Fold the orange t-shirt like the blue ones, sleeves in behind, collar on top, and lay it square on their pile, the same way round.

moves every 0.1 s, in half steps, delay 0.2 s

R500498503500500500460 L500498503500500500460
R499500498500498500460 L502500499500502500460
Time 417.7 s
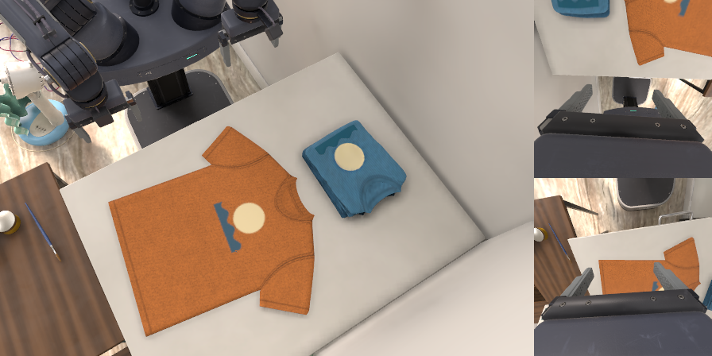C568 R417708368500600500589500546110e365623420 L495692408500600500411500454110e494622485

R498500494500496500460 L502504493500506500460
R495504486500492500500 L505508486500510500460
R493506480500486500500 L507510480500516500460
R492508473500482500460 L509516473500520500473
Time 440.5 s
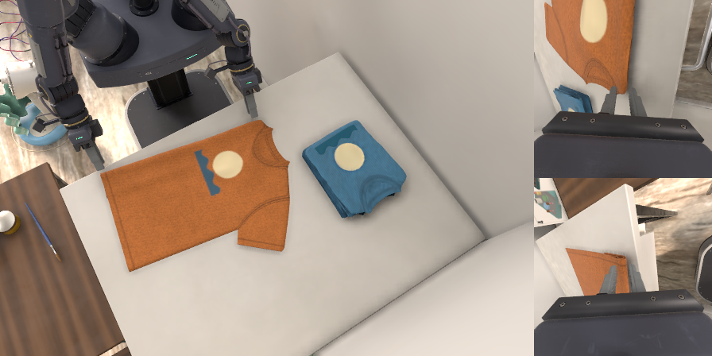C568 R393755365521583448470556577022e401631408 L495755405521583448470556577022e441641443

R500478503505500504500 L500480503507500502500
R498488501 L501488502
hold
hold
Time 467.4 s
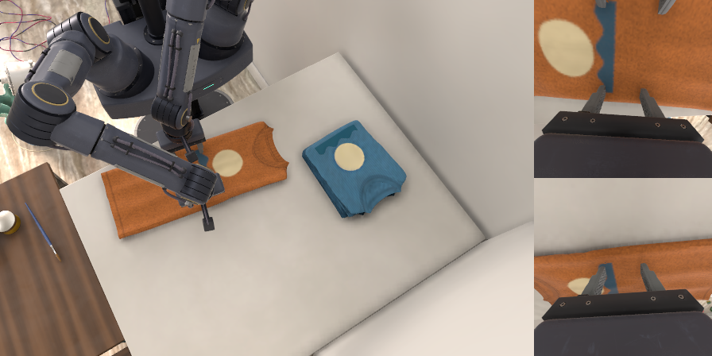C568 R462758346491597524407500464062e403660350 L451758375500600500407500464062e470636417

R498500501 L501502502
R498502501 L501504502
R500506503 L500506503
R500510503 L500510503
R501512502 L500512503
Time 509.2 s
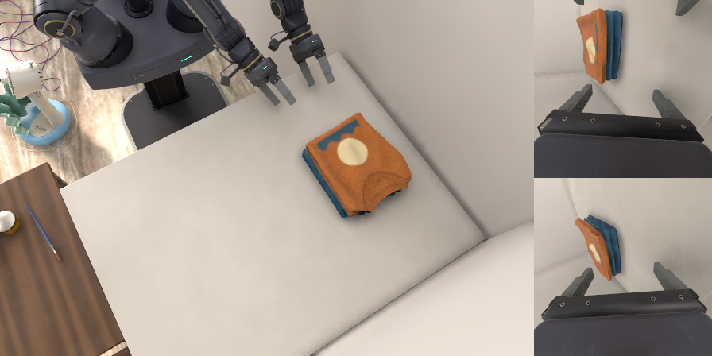C568 R518745408564555447469582548110e439648455 L544745424544557431469582548110e515636482

hold
hold
hold
L498498501
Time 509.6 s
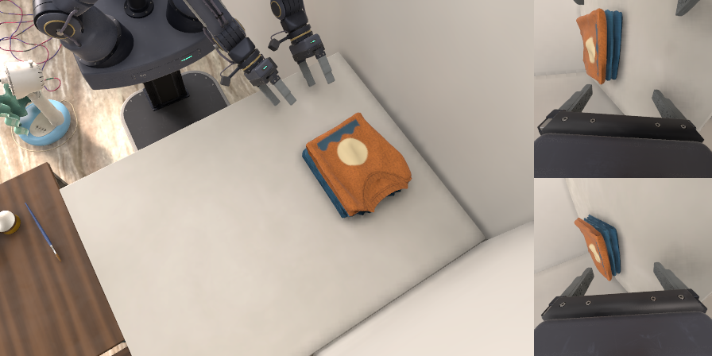C568 R518745408564555447469582548110e439648455 L544746424544557431469582548110e515636482

hold
hold
hold
hold
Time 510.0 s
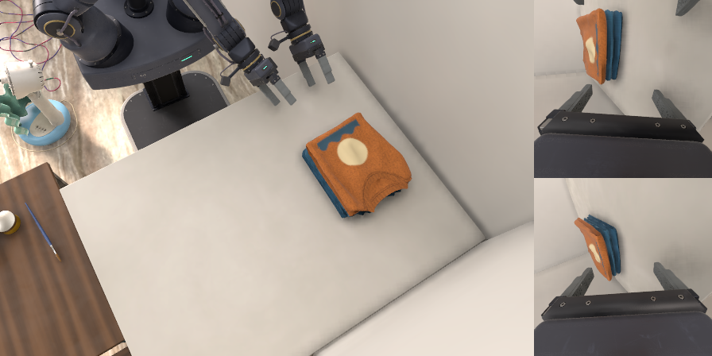C568 R518745408564555447469582548110e439648455 L544746424544557431469582548110e515636482

done
